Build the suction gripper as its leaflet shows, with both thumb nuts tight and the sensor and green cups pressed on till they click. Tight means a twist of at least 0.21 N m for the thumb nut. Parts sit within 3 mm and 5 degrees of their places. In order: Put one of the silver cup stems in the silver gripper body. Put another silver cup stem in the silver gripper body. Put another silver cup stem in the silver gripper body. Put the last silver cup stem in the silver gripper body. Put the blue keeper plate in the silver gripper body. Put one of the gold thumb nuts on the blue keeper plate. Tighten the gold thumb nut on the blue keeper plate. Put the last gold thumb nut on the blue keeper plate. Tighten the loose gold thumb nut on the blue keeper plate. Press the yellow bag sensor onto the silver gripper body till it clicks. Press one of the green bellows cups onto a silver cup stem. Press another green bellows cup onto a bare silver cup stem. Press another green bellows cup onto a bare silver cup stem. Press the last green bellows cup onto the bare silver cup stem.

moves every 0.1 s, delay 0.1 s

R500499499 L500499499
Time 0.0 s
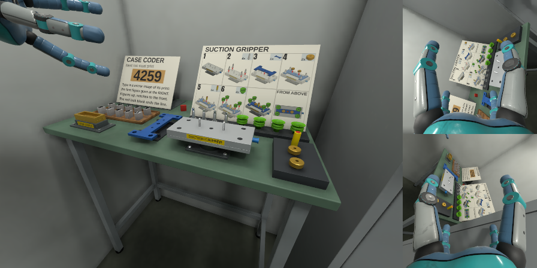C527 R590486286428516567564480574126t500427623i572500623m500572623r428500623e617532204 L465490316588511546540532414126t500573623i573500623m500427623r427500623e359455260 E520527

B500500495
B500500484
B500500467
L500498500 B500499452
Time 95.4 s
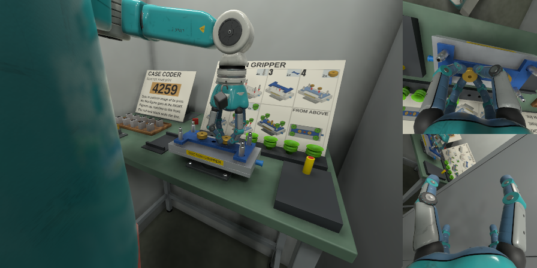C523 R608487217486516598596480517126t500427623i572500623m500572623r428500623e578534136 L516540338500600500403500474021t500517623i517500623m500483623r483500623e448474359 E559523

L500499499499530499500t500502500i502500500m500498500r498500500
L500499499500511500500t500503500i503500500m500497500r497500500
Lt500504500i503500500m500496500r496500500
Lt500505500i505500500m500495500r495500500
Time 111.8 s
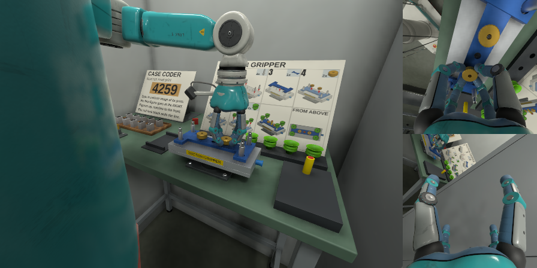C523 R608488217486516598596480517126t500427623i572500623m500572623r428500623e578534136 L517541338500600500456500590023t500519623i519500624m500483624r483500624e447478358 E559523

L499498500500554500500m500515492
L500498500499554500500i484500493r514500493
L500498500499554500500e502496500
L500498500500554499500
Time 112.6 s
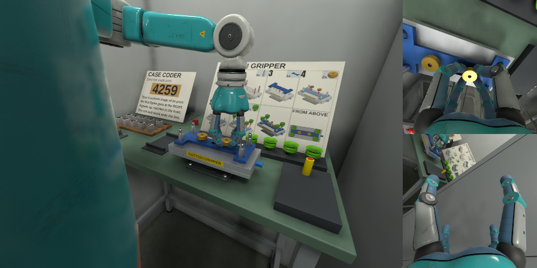C523 R608488217486516598596480517126t500427623i572500623m500572623r428500623e577534136 L516542338500600500588500548021t500518623i518500624m500483623r483500623e448478358 E559523

L501498500500554500500t500488494i481500490m500518490r518500490
L501497500500554499500t500489495i483501492m500516492r516501492
L500497500499555499500t500489494i481501490m500519490r518501490
L501498500499554499500t500487494i479501489m500520489r520500489
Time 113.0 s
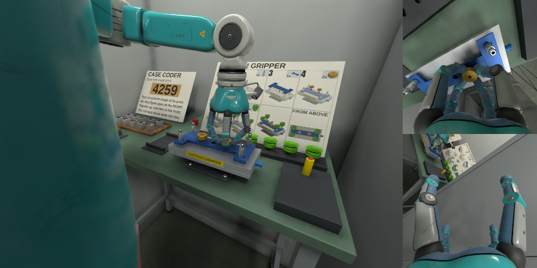C523 R608488217486516598596480517126t500427623i572500623m500572623r428500623e577534136 L516542338500600500591500459021t500518623i517500623m500483623r483500623e448477358 E559523

L501497500499554500500t500487493e501495501
L501497500500554500500
L501497499500554499500
L501497499499555499500
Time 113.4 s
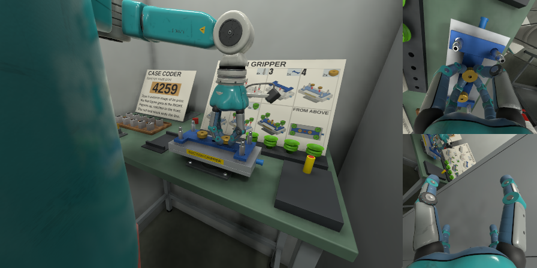C523 R608487217486516598596480517126t500427623i572500623m500572623r428500623e578533136 L516540338500600501533501406021t500517623i517500623m500483623r483500623e448475359 E559523

L501497499499555500500
L501497499499554500500
L501497499499554499500
L500497499500554499500
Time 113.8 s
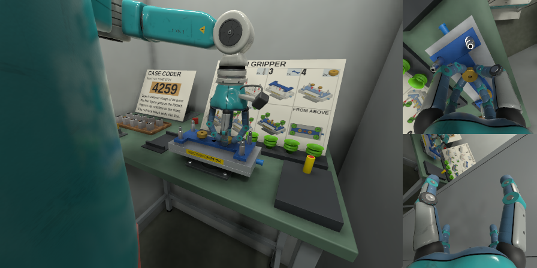C523 R608487217486516598596480517126t500427623i572500623m500572623r428500623e578534136 L516541338500600500454500411021t500518623i517500623m500484623r483500623e448475358 E559523

L500497499500555500500e502495501
L500497499500555500500t500490495i485500492m500515492r515500492
L500497499499554500500t500497499i495500498m500505498r505500498
L500497499499550500500t500501500i501500500m500499500r499500500
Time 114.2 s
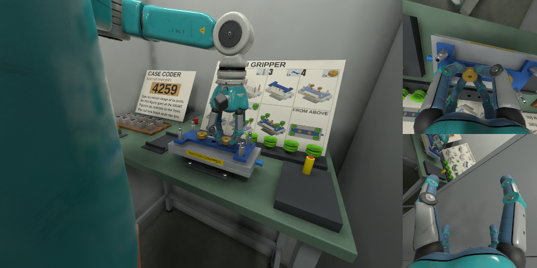C523 R608487217486516598596480517126t500427623i572500623m500572623r428500623e578534136 L517541338500600500404500473021t500518623i518500623m500484623r483500623e448474358 E559523

L500497499500532500500t500502500i502500500m500498500r498500500
L499497499500511500500t500503500i503500500m500497500r497500500
L499498499500502500500t500503500i504500500m500496500r496500500
Lt500505500i505500500m500494500r494500500
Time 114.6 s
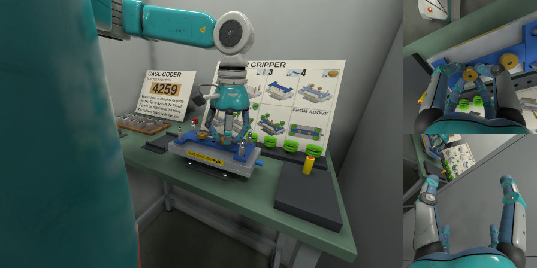C523 R608487217486516598596480517126t500427623i572500623m500572623r428500623e578534136 L517541338500600500401500512027t500521623i520500624m500481623r480500624e448474359 E559523

Lt500503500
Lr497500500
L499499500500496500500
L499499500500477500500
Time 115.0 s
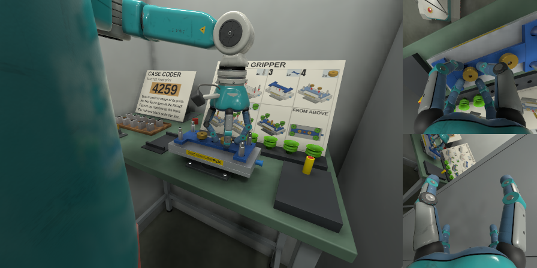C523 R608487217486516598596480517126t500427623i572500623m500572623r428500623e578534136 L517541338500600500401500511036t500525623i525500624m500476623r475500624e448474359 E559523

L500498500501457500500
L500498500501448500500
L499499499500447500500
L499499500500446500500
